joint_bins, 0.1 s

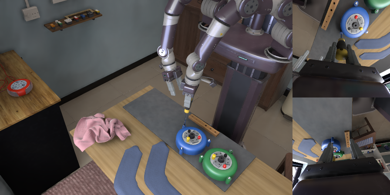R joints 8 25 63 83 65 29 -161, 360 -129 165, -1 45 -89, -100 0 1, 52. L joints -27 37 33 83 1 26 -42, 427 -2 212, 1 -2 -100, 93 38 0, 32. Torso joints 870. Base. Camera 1125 474 976, -50 -55 -67, -74 67 0

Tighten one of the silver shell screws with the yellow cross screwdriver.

128 128 128 128 128 128 128 142 128 128 128 128 128 128 102 40 128 128 128 128
